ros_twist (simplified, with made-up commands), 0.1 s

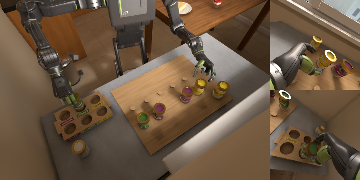R 511 -409 986, 1 0 -100, 99 16 1, 52, tips 14 13 124, 24 81 125, 6 80 125, -10 43 56, -22 42 50. L 512 303 925, 71 -51 -49, -58 -81 1, 72, tips 15 -3 124, 24 -90 126, 6 -90 125, -10 -40 66, -21 -39 60. Base. Camera 979 -170 1650, -55 9 -83, 22 97 -4

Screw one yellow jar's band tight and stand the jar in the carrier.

right_twist: {linear: {x: -0.004, y: 0.001, z: -0.063}, angular: {x: 0.00, y: 0.00, z: 0.00}}
right_gripper: {position: 0.037}
right_thumb: {thumb_x: 0.000, thumb_y: 0.000, thumb_z: 0.000}
right_index: {index_x: 0.000, index_y: 0.000, index_z: 0.000}
right_middle: {middle_x: 0.000, middle_y: 0.000, middle_z: 0.000}
right_ring: {ring_x: 0.000, ring_y: 0.000, ring_z: 0.000}
right_little: {little_x: 0.000, little_y: 0.000, little_z: 0.000}
left_twist: {linear: {x: 0.066, y: -0.060, z: -0.041}, angular: {x: 0.00, y: 0.00, z: 0.00}}
left_gripper: {position: 0.072}
left_thumb: {thumb_x: 0.000, thumb_y: 0.000, thumb_z: 0.000}
left_index: {index_x: 0.000, index_y: 0.000, index_z: 0.000}
left_middle: {middle_x: 0.000, middle_y: 0.000, middle_z: 0.000}
left_ring: {ring_x: 0.000, ring_y: 0.000, ring_z: 0.000}
left_little: {little_x: 0.000, little_y: 0.000, little_z: 0.000}
cmd_vel: {linear: {x: 0.000, y: 0.000}, angular: {z: 0.00}}
